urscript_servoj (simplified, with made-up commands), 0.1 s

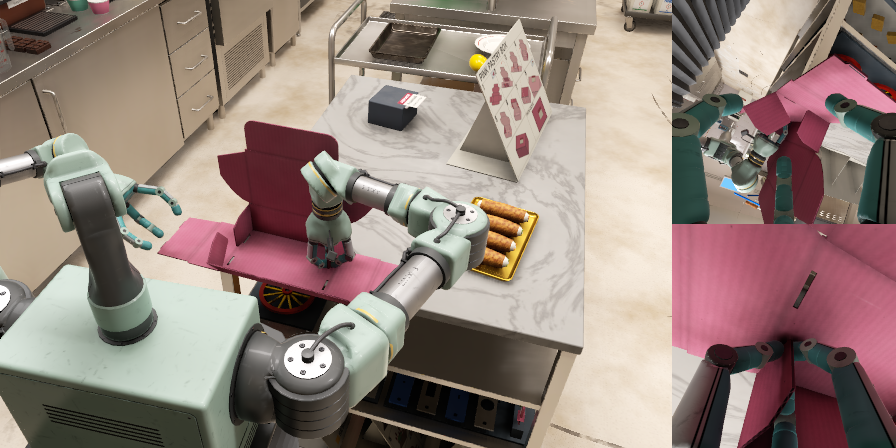R joints 91 30 -91 100 -129 105 139, 522 -124 14, 11 -1 -99, 21 98 2, 0, tips 0 -8 142, 6 6 142, -5 5 143. L joints 97 62 -105 92 -56 77 46, 471 234 78, -8 -79 -61, 53 48 -70, 89, tips 0 53 147, 45 -26 146, -46 -26 147. Torso joints 246. Base. Camera -391 -350 867, 76 18 -62, 23 -97 0
right: servoj([1.5804, 0.5249, -1.5941, 1.7408, -2.2505, 1.8397, 2.4254])
right: rq_move(255)
right: set_thumb([0.000, -0.008, 0.142])
right: set_index([0.006, 0.006, 0.142])
right: set_middle([-0.005, 0.005, 0.143])
left: servoj([1.6876, 1.0898, -1.8359, 1.6101, -0.9780, 1.3524, 0.8114])
left: rq_move(95)
left: set_thumb([0.000, 0.053, 0.147])
left: set_index([0.045, -0.026, 0.146])
left: set_middle([-0.046, -0.026, 0.147])
set_torso([0.246])
set_base([0.000, 0.000, 0.0000])

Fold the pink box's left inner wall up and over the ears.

right: servoj([1.5522, 0.5229, -1.6024, 1.7291, -2.2607, 1.8170, 2.4268])
right: rq_move(254)
right: set_thumb([0.000, -0.002, 0.140])
right: set_index([-0.003, -0.001, 0.137])
right: set_middle([0.004, -0.003, 0.137])
left: servoj([1.6779, 1.0876, -1.8858, 1.5851, -1.0078, 1.3610, 0.8947])
left: rq_move(94)
left: set_index([0.046, -0.027, 0.146])
left: set_middle([-0.046, -0.027, 0.147])
set_base([0.000, 0.000, -0.0002])
